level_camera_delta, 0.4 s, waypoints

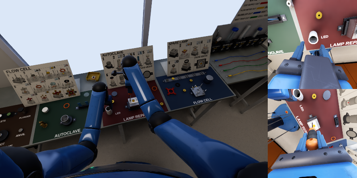R -23 669 467, 0 100 0, -2 0 100, 31. L -187 797 406, -1 100 0, 99 1 -10, 56. Base. Camera 910, 0 82 57, 100 0 0

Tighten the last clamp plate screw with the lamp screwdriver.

R498503497500598500469 L500500501 B500500500
